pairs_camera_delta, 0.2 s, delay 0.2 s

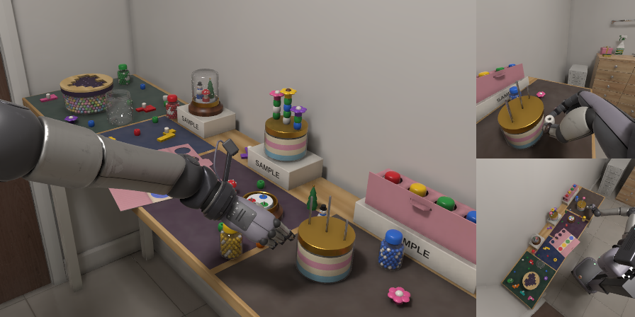R 77 124 847, 58 40 71, 60 38 -70, 4, tips 13 28 104, 14 52 105, 5 38 53, -9 35 47. Base. Camera 609, 1 -88 -47

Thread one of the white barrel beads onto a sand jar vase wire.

position x=+47 y=-72 z=-32 rotation rx=+0.1 ry=-6.9 rz=-4.4 grip=-4 thumb thumb_x=+1 thumb_y=+14 thumb_z=-5 index index_x=+2 index_y=-14 index_z=-5 middle middle_x=+0 middle_y=+0 middle_z=+0 ring ring_x=+0 ring_y=+1 ring_z=-1
